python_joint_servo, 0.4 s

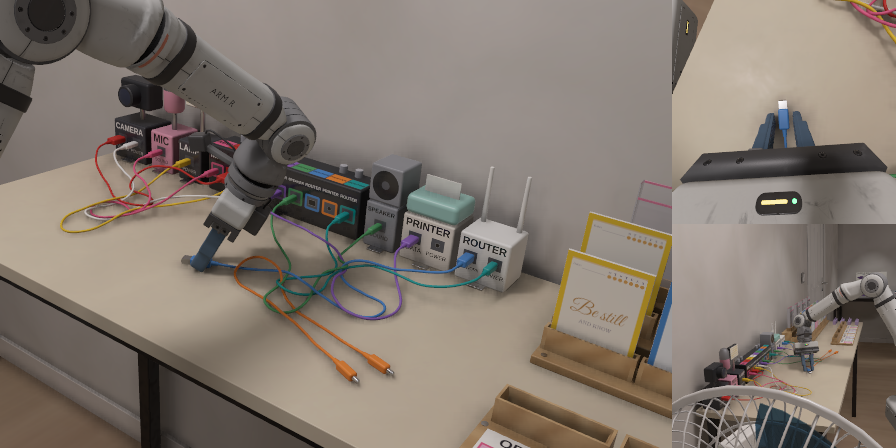R joints 29 25 99 23 75 -137, 507 -156 15, -7 46 -89, 99 15 0, 25. Torso joints 271. Camera -368 -555 508, 89 21 -41, 27 -96 8
arm.servo_j([0.510, 0.431, 1.734, 0.393, 1.306, -2.398])
arm.gripper.move(0.025)
torso.move(0.271)

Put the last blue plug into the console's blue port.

arm.servo_j([0.510, 0.432, 1.736, 0.393, 1.302, -2.399])
arm.gripper.move(0.000)
